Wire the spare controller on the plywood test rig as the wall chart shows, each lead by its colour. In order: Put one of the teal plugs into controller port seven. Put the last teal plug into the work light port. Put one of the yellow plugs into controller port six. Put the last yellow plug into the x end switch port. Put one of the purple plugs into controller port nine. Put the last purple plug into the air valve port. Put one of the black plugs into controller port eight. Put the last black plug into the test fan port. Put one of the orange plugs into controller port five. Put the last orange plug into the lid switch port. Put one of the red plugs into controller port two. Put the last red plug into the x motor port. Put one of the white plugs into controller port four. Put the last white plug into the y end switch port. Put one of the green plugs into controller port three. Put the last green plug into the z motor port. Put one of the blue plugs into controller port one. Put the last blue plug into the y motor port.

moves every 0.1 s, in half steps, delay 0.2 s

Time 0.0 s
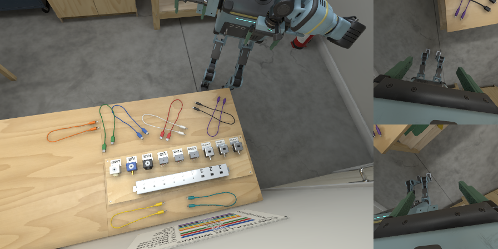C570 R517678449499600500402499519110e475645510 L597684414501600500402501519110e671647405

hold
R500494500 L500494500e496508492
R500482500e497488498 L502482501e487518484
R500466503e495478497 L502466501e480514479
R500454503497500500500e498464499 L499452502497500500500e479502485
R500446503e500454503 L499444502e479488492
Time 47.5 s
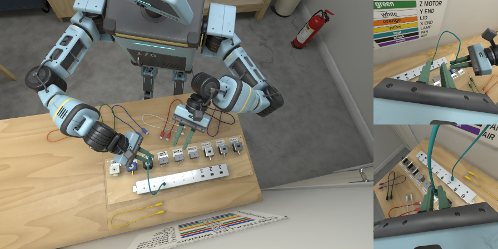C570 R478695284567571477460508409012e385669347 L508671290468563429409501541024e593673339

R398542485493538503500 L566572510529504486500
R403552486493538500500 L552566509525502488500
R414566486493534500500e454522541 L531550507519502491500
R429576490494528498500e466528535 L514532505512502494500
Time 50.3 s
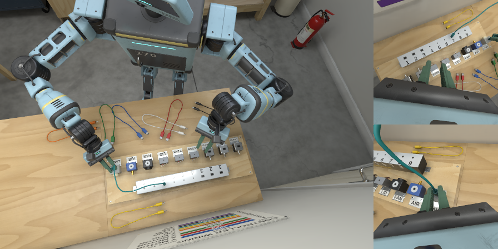C570 R438730277544568441420501441012e362682365 L529694294477586455411500546024e606677350

R498522499
R497526500503500502500
R497530500
R496530502
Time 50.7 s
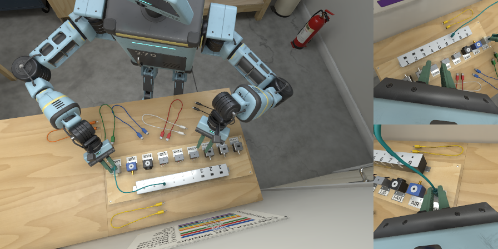C570 R438730277544568441420501440012e362682365 L530694294477586455411500546024e606677350

R496528502 L500502497
R497512500
R497506500503502502500
R497504500
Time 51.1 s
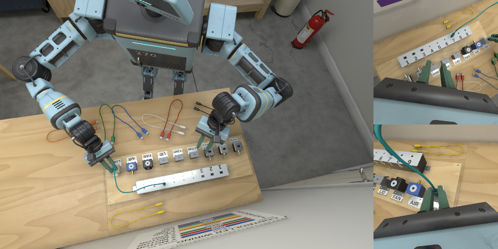C570 R438731277545568441420501440012e362683365 L530695294477586455411500546024e606677350

hold
hold
hold
R497504500502500501518
hold
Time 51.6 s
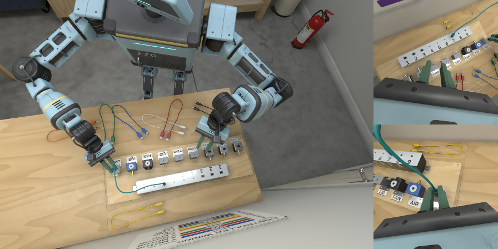C570 R438731277544568442420501441012e362683365 L530695294477586455411500546024e606677350

R500500500500500500500
hold
R499498502
R493490510502502501500
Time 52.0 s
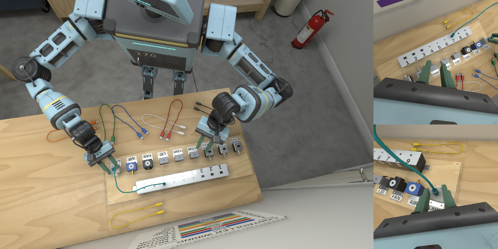C570 R438732277544569442420501441030e362683365 L529695294477586455411500546024e606677350

R483476520503504502503 L500500500
R470456535508508503500
R457442548512512504504
R453434553514516505500e463452535
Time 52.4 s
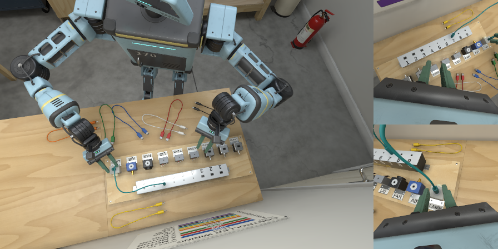C570 R436729279543569442419501442033e361681366 L529695294477586455411500546024e606677350

R451432553515520506503
R449432552517520507500
R449432552516520509500
R447432551514522508500
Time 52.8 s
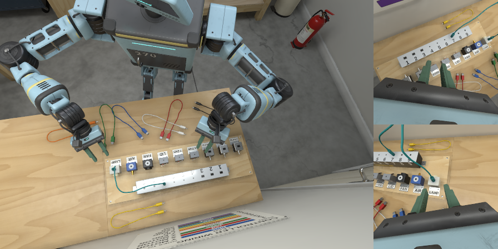C570 R426716290533576444412503452040e353672374 L529695294477586455411500546024e606677350

R448432549514522508500
R454438546511520508500
R461446539510518507500
R472462527508514506500e496472512
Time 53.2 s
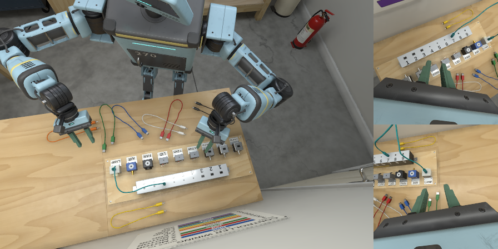C570 R415701301520583448406502467040e348664381 L529694294477586455411500546024e606677350

R481476516505510503500
R491490509503504502500
hold
hold
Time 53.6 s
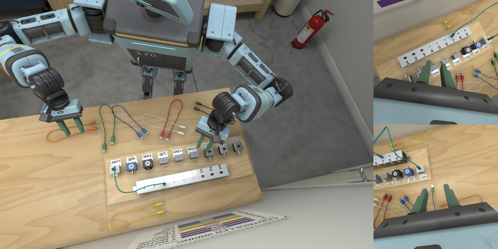C570 R409692307511586451403500477040e346659385 L529694294477586455411500546024e606677350

hold
B500498507
B500493518
B499488531
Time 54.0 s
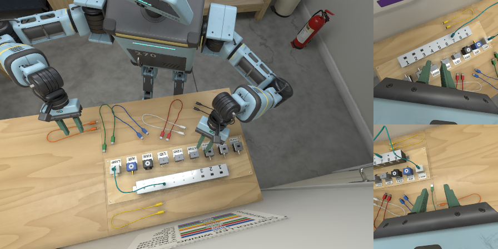C570 R408692308511587451403499477040e346659385 L529695294477586455411500546024e606677350

B499483543
B500479553
B500476562
B500473569
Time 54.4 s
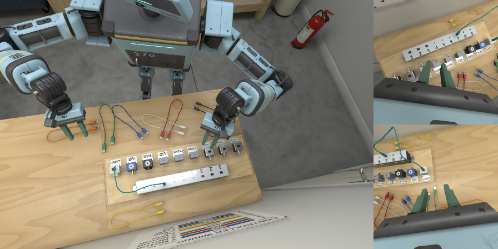C570 R414692302515587453405499469040e346659374 L536695299481586453407500538024e607677362

B500471573
B500471576
B500471576
B500472574
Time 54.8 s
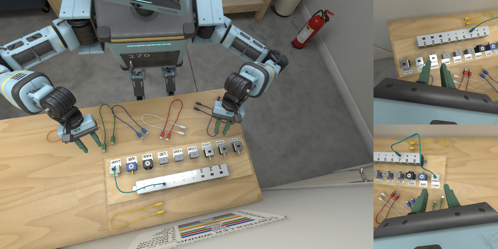C570 R430692292524587457413499450040e348659348 L550695313491586450402500518024e606677389

B500473569
B500476563
B500479555
B500483544
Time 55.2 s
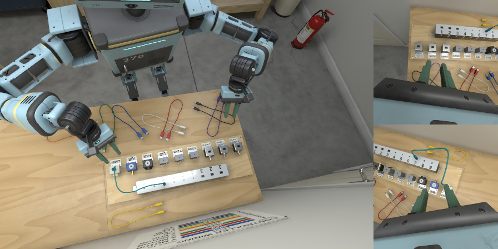C570 R448692284533587463426499432040e357659320 L561694331502586449400500496024e600677418

B500488532
B499493519
B499497507
hold
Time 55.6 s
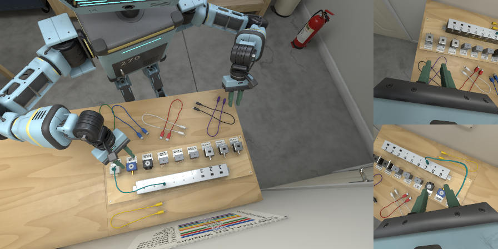C570 R461692281538587468436500423040e365659304 L566694343509586450402500482024e592677435

hold
hold
hold
hold
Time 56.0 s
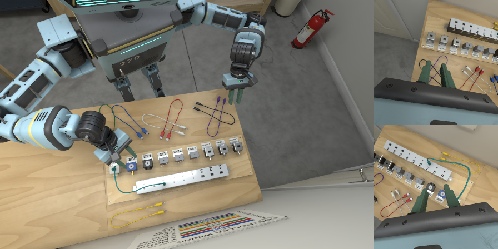C570 R462692281539587468437499422040e366659303 L566695345509586450402500481024e591677436

R499490492506510499496 L485498494498498499507
R500482478512522496493 L464494485498494499514
R502478452522540493500 L436490473497490498500
R500482430529556493496 L416488463497488498507
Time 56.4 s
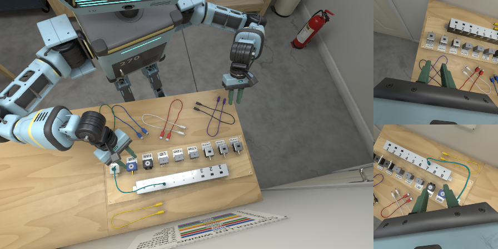C570 R462691280538587469435501424036e366658303 L565694344510586450402500480031e591677435

R500494420530562492500 L405486458495486497500
R500508420529564493496 L402486458495484497507e464484392
R499522421528566495500 L401484460494486498500e461458402
R501530425525566496497 L402484458492486497504e457432409
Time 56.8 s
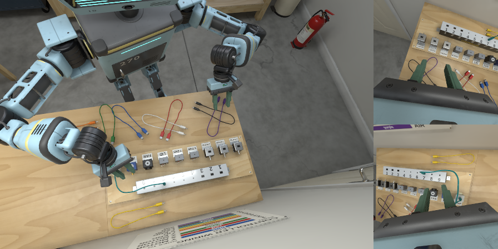C570 R462688267532591473413517454029e373657300 L548692337516584449404501472045e587677417

R499542431522566496500e548504487 L404484460492486497500e449418416
R499554436521568498500e548508490 L404484460494486498500e440418419
R498560443520568499500 L404484460494486498500e427422422
R499572453520568499500 L401486460494486498500e418432426
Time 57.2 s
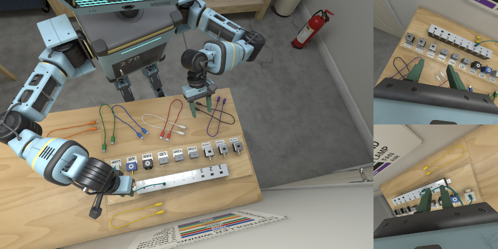C570 R463694251523595480403524506022e384658297 L527688328524581447408502461056e577664396

R498574462517568500500 L404484460491488499500e408430436
R497578469515570503500 L405484461491488499500e405444444
R497580476514570505500 L412484465491488499500e408462450
R497582483512568504500 L426488470494490498500e416466463
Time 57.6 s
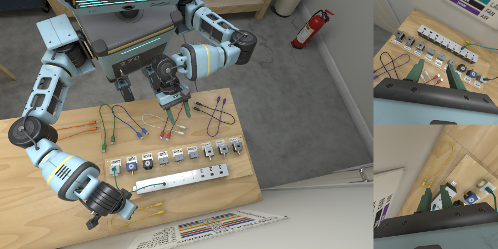C570 R462709240514598486420520556022e394662295 L506685319532578446413502451056e559648380

R497578490509562504500 L447492478496494499500e439470479
R499562494507554505500 L468492487
R500546500505538503500 L486498495
R500526500502522501500
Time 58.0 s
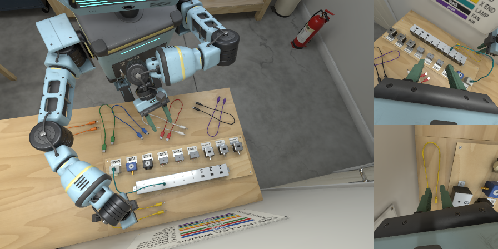C570 R462726236505599491457510590022e404669295 L490682312537575445417501445056e542640372

R500510500500510500500
hold
R500500500
hold
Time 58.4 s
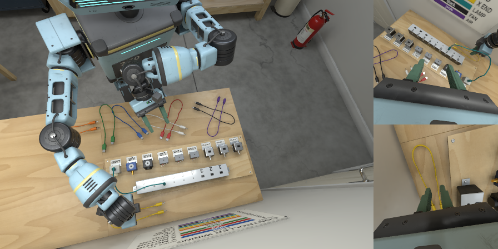C570 R462733236502600493476507597022e408672296 L488682311537575444417500445056e540640371

L500500500500498500500
L500500500
hold
hold
R500510500
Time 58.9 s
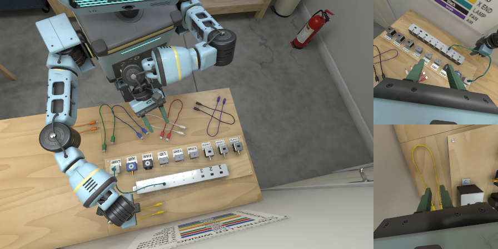C570 R462733236502600493476507597022e408672296 L488682311537575445417500444056e540640371

R500524500
R500542500
R503556500500498500500
R502558501
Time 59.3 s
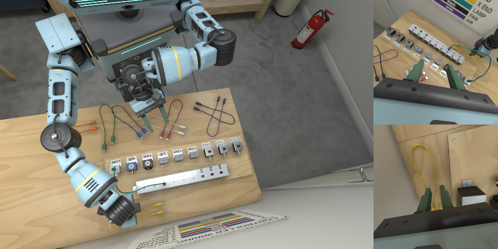C570 R462736236502600493476507597022e408674296 L488682311537575445417500444056e540640371

R502550501
R498534499
R500522500500498500478
R500514500
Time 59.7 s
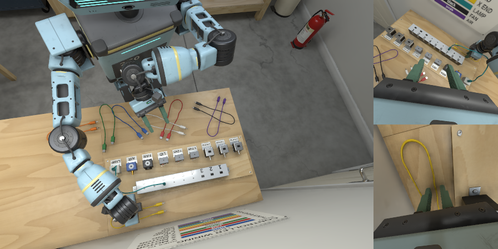C570 R462748236502600493475507597022e411679297 L488682311537575445417500444056e540640371

hold
hold
R499510494
R499490494
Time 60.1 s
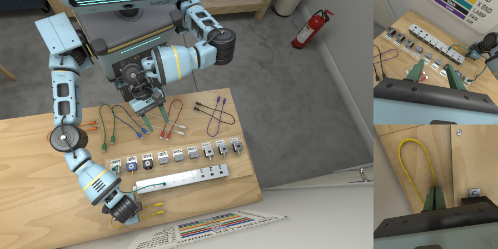C570 R462748237502600494474506596003e411680297 L488682312537574445417500444056e540640371

R500462493e491474496
R503418495497494498500e479452492
R502386501496484495500
R502374501492466490500
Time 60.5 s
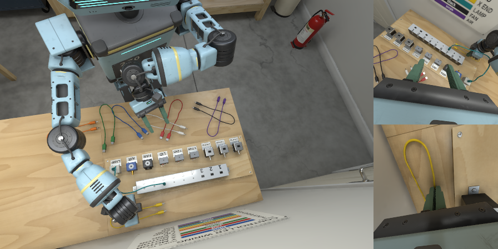C570 R462743236502600493474507596003e410678296 L488682311537575445417500444056e540640371

R504374498488448486500
R507376497483440486500
R508376496480438486500e459452503
R508374499478438487500e465452505
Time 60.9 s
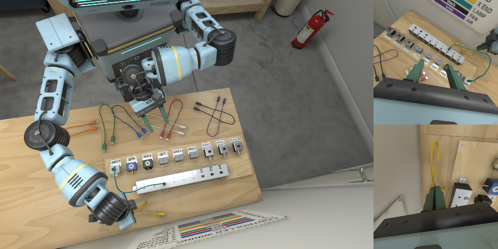C570 R463715236513598487447518583003e401667295 L488682311537575445417500444056e540640371

R508372499475438487500e467456509
R507374497471438489500
R507376497468440490500
R509372501464442492500
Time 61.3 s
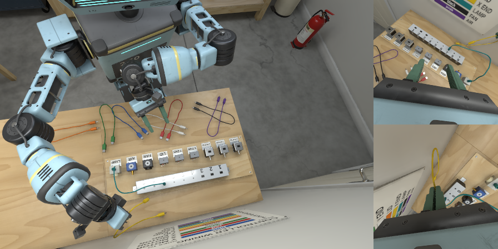C570 R464688235531593479419537546003e393657296 L488682311537575445417500444056e540639371

R509372504461444492500
R510372507459444493500e490458510
R510374510457446495500
R513374519453450497500
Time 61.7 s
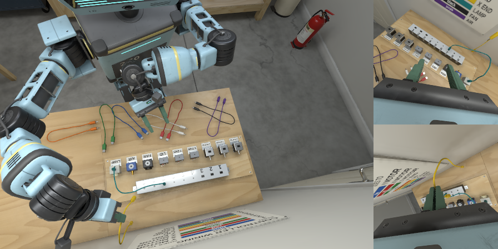C570 R466660236547584472412548496003e389650298 L488682311537575445417500444056e540640371

R517382531452452498500
R523388550450452499500
R530402569450456499500e480480511
R535426590452462498500e470484511
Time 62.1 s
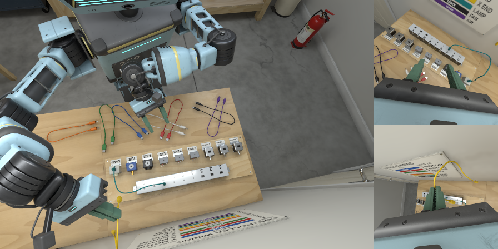C570 R469633241561571465424540448003e388641300 L488682311537575445417500444056e540639371

R537448604457468499500
R540466611463474501500
R540478614469478503500
R539490608476482503500
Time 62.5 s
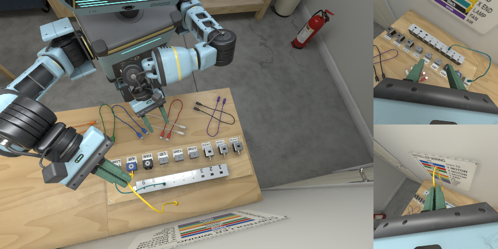C570 R476618262572557460442516420003e383638302 L488682311537575445417500444056e540640371

R535494600483488500500
R530496587490494500500e505480506
R527498577496496499500
R522500567
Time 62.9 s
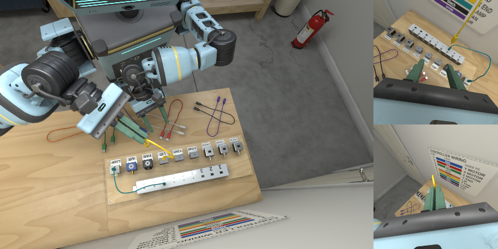C570 R484616285575551459451501413003e382636303 L488682311537575445417500444056e540640371

R519502557
R515498545
R512500535 L501502498
R508500523 L509518487
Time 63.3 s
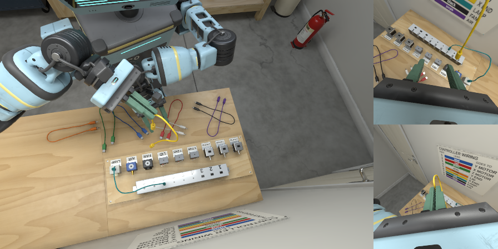C570 R488616298576550459452500412003e385632304 L488682311537575445417500444056e540640371

R505500513 L517532475
L514526480
hold
hold
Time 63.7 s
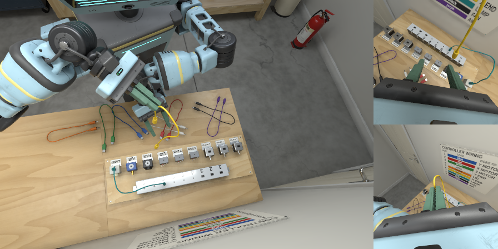C570 R490616303576550459452500412003e388630304 L491686308537575445417500444056e540642371

hold
R500500500
hold
hold
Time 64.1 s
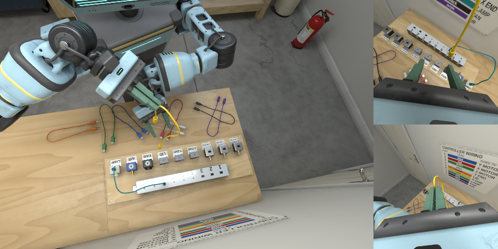C570 R490616303576550459452500412003e388630304 L491687308537575445417500444056e541643370

hold
hold
hold
hold
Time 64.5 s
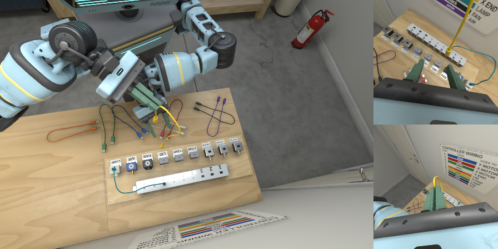C570 R490616303576550459452500412003e388630304 L491687308537575445417500444056e541643370

hold
hold
hold
hold
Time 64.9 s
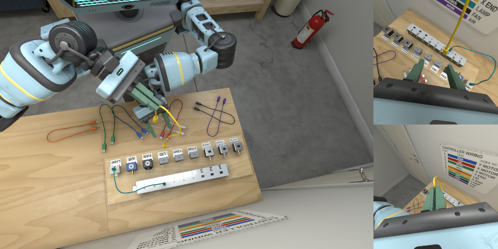C570 R490616303576550459452500412003e388630304 L491687308537575445417500444056e541643370

hold
hold
hold
hold
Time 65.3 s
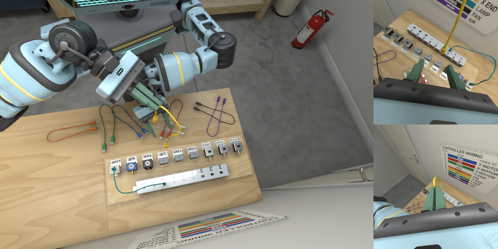C570 R490616303576550459452500412003e388630304 L491687308537575445417500444056e541643370

hold
hold
hold
hold
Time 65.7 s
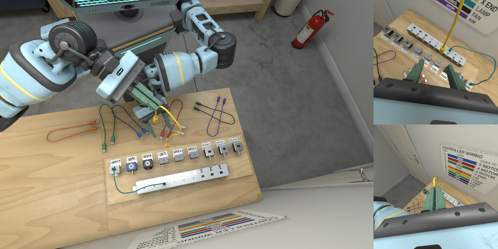C570 R490616303576550459452500412003e388630304 L491687308537575445417500444056e541643370

hold
hold
hold
hold
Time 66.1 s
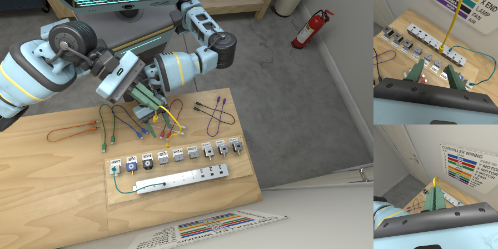C570 R490616303576550459452500412003e388630304 L491687308537575445417500444056e541643370

hold
hold
hold
hold
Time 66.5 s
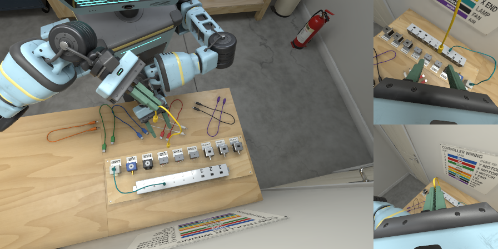C570 R490616303576550459452500412003e388630304 L491687308537575445417500444056e541643370

hold
hold
hold
hold
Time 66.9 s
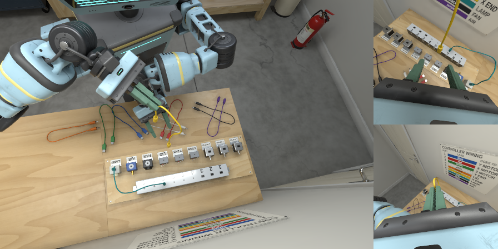C570 R490616303576550459452500412003e388630304 L491687308537575445417500444056e541643370

hold
L504500491497500500492
L509502480496500502484
L518506467495500504500
L525508457493500503500
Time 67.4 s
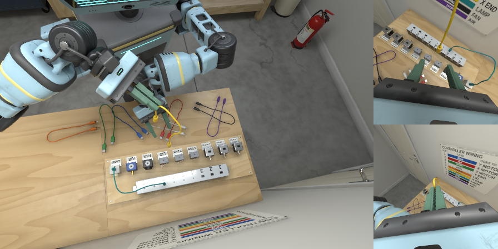C570 R490616303576550459452500412003e388630304 L491687307537574444417499444048e541643370

L525508457493500503500
L522508462e506504502
L516506474
L510502485499500502460
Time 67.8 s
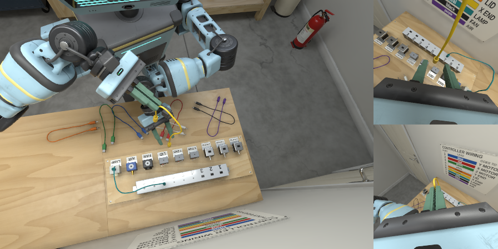C570 R490616303576550459452500412003e388630304 L496688299536573441417495444040e543646371

L505502493
hold
hold
hold
